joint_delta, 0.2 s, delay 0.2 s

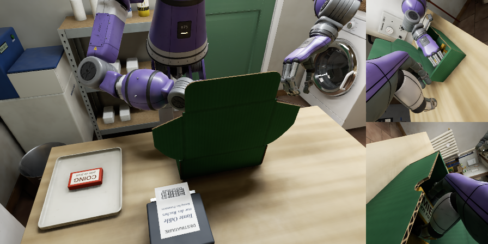R joints 56 28 -60 101 50 -43 -48, 469 50 22, 47 14 -87, -7 99 12, 51, tips 15 14 124, 21 80 125, 4 80 126, -13 75 122. L joints 55 78 -38 121 98 -48 -70, 444 237 178, 47 0 -88, 0 100 0, 30, tips 15 -24 124, 21 -69 125, 4 -69 125, -12 -70 122. Torso joints 454. Base. Camera 904 -179 519, -75 14 -64, 21 98 -2

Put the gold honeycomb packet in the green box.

R511507511535495467528502t500498500i500501500m500502500r500502500 L500500500500500500500499t500500499i500500500m500500500 B500500500
